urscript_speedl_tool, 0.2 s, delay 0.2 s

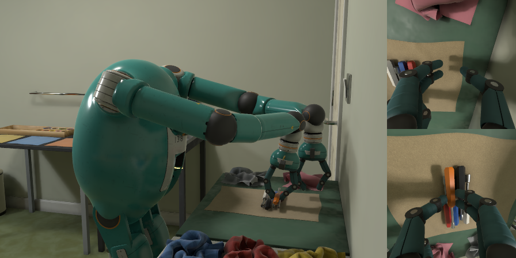R 263 441 1300, -17 98 5, -94 -18 28, 13, tips 0 -16 145, 12 14 146, -12 14 146. L 388 433 1366, 1 100 0, 96 -1 -28, 32, tips 0 25 145, 12 -24 146, -12 -24 147. Base. Camera 1299, 0 17 98, 100 1 0

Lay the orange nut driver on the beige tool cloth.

speedl(in_tool([-0.002, -0.003, 0.015, 0.00, 0.00, 0.00]), a=5) # right
rq_move(255) # right
set_thumb([0.000, 0.000, 0.000]) # right
set_index([0.000, 0.000, 0.000]) # right
set_middle([0.000, 0.000, 0.000]) # right
speedl(in_tool([0.000, 0.000, 0.000, 0.00, 0.00, 0.00]), a=5) # left
rq_move(190) # left
set_thumb([0.000, 0.000, 0.000]) # left
set_index([0.000, 0.000, 0.000]) # left
set_middle([0.000, 0.000, 0.000]) # left
set_base([0.000, 0.000, 0.00])
